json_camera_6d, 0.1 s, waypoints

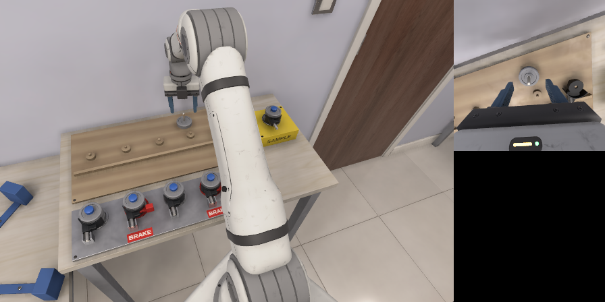R -151 -148 946, -6 65 76, 99 -6 13, 68. Base. Camera 1594, 6 -65 -76
{"arm": {"position": [-0.151, -0.148, 0.946], "rotation": [-0.125, -0.760, 0.638, 0.990, -0.057, 0.127], "gripper": 0.068}, "base": [0.000, 0.000, 0.000]}

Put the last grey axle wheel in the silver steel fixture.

{"arm": {"position": [-0.156, -0.118, 0.980], "rotation": [-0.125, -0.759, 0.639, 0.990, -0.057, 0.127], "gripper": 0.068}, "base": [0.001, 0.000, 0.000]}
